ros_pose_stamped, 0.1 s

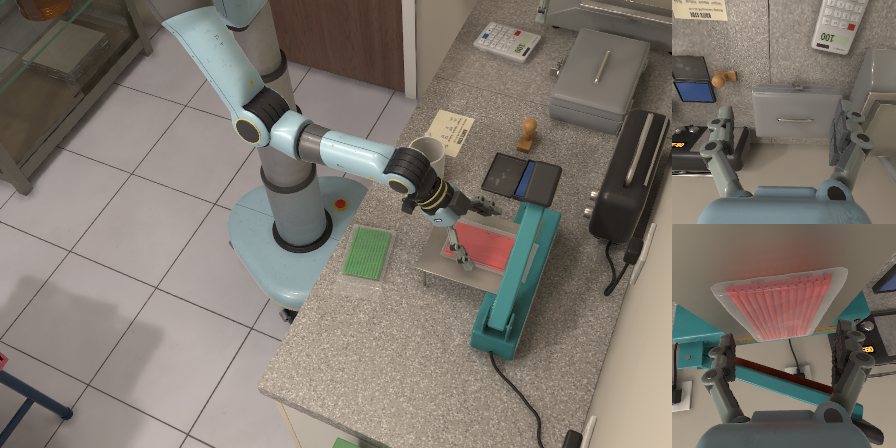R 669 -289 106, 64 10 -76, -3 99 10, 104. L 615 241 255, 0 0 -100, 0 100 0, 104. Camera 870 -1056 1298, -33 47 -82, 89 44 -10
right_pose: {position: {x: 0.6693, y: -0.2889, z: 0.1059}, orientation: {x: 0.004, y: 0.939, z: 0.052, w: 0.340}}
right_gripper: {position: 0.1040}
left_pose: {position: {x: 0.6148, y: 0.2414, z: 0.2553}, orientation: {x: 0.000, y: -1.000, z: 0.000, w: 0.000}}
left_gripper: {position: 0.1040}

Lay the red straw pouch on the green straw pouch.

right_pose: {position: {x: 0.6759, y: -0.2881, z: 0.0927}, orientation: {x: 0.004, y: 0.939, z: 0.052, w: 0.339}}
left_pose: {position: {x: 0.6141, y: 0.2413, z: 0.2557}, orientation: {x: 0.000, y: -1.000, z: 0.000, w: 0.000}}
